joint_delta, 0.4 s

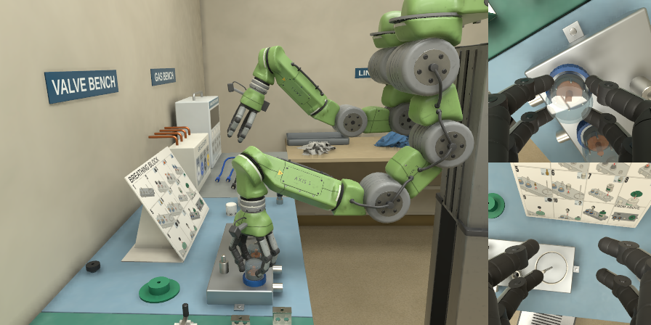R joints -15 -15 92 58 51 -136 141, 555 -73 1201, 47 13 -88, 26 -97 0, 58, tips 18 -37 146, 18 37 146, -18 37 147, -18 -37 147. L joints 10 -18 49 81 57 -144 -154, 439 259 933, 1 0 -100, 93 -36 1, 30, tips 19 22 147, 18 -23 147, -18 -23 146, -18 21 146. Torso joints 806. Base. Camera 269 1069 1407, 22 -94 -25, -98 -21 -3

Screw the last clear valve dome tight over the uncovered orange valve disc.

R500501500500500500500501t500500500i500500500m500500500r500500500 L500499502499500499504520t499512499i500490500m500487500r500513500 B500500500
